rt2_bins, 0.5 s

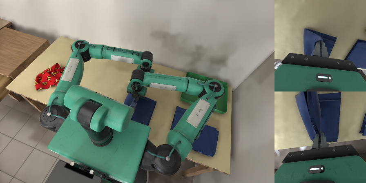R 402 -17 181, -1 0 -100, 0 -100 0, 5. L 552 -19 180, 0 0 -100, 0 -100 0, 4. Base. Camera -64 -157 1006, 53 15 -84, 34 -94 4

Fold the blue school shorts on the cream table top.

0 126 105 118 142 128 128 243 126 106 118 142 128 127 243 128 128 128
